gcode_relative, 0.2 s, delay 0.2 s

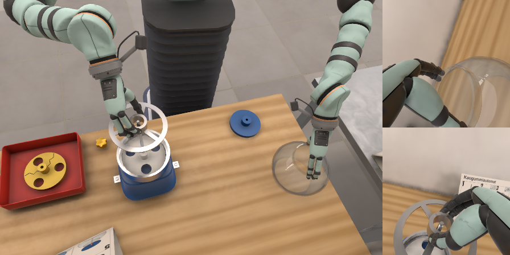R 551 -191 314, 13 43 -89, 97 -25 2, 33, tips 13 15 104, 18 61 105, 3 62 105. L 618 281 134, 9 19 -98, -95 32 -3, 81, tips 13 15 101, 18 -93 102, 4 -92 105. Camera 862 -159 825, -48 14 -86, 15 99 8

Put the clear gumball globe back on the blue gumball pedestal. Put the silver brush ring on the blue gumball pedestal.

T1 G91 G1 X0.1 Y0.3 Z-41.2 A0.0 B0.0 C0.0 S18.3
T2 G91 G1 X0.0 Y0.0 Z0.0 A0.0 B0.0 C0.0 S79.9
